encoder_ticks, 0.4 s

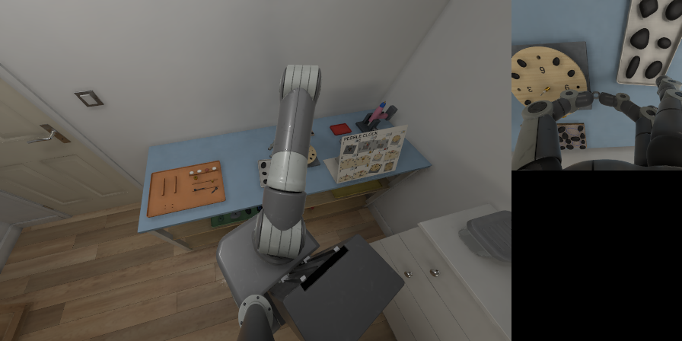R joints 43 52 -6 91 -4 44 -127, 465 -436 113, 0 1 -100, 46 89 1, 8, tips 0 -18 158, 30 105 171, 0 14 160, -30 106 171. Torso joints 883. Base. Head -34 57. Camera -1 117 939, 46 -31 -83, -56 -83 0
2537,2635,1982,3088,2008,2548,600,8,0,-18,158,30,105,171,0,14,160,-30,106,171,883,0,0,2048,1662,2692

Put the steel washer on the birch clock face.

2619,2714,1986,2942,1975,2625,524,0,0,-15,157,30,106,171,0,9,158,-30,107,171,883,0,0,2048,1663,2692
